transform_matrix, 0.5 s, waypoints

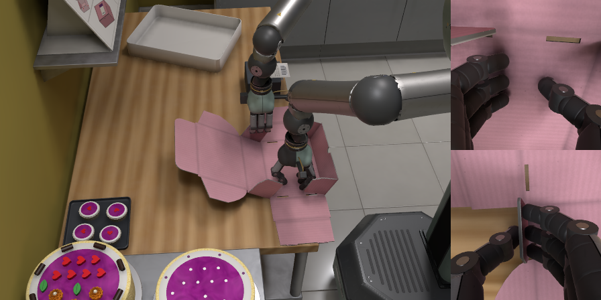R 599 -97 890, 1 0 -100, -5 100 0, 0, tips 0 -11 144, 23 5 147, 0 5 146, -23 6 145. L 519 73 840, 0 0 -100, 100 2 0, 28, tips 0 22 144, 23 -25 146, 0 -25 146, -23 -24 146. Base. Camera 736 1035 1992, -2 -69 -73, -100 5 -2
right matrix: -0.999 -0.046 0.007 0.599 -0.046 0.999 -0.003 -0.097 -0.007 -0.004 -1.000 0.890; gripper: 0.000; thumb: 0.000 -0.011 0.144; index: 0.023 0.005 0.147; middle: 0.000 0.005 0.146; ring: -0.023 0.006 0.145
left matrix: -0.019 1.000 -0.005 0.519 1.000 0.019 0.004 0.073 0.004 -0.005 -1.000 0.840; gripper: 0.028; thumb: 0.000 0.022 0.144; index: 0.023 -0.025 0.146; middle: 0.000 -0.025 0.146; ring: -0.023 -0.024 0.146
base: 0.000 0.000 0.000

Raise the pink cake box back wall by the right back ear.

right matrix: -0.993 0.041 0.114 0.567 0.041 0.999 -0.004 -0.094 -0.114 0.000 -0.994 0.880; thumb: 0.000 -0.001 0.140; index: 0.023 -0.003 0.143; middle: 0.000 0.000 0.145; ring: -0.023 0.003 0.144
left matrix: -0.023 1.000 0.004 0.520 1.000 0.023 0.004 0.074 0.004 0.004 -1.000 0.827; gripper: 0.033; thumb: 0.000 0.026 0.145; index: 0.023 -0.024 0.147; middle: 0.000 -0.024 0.147
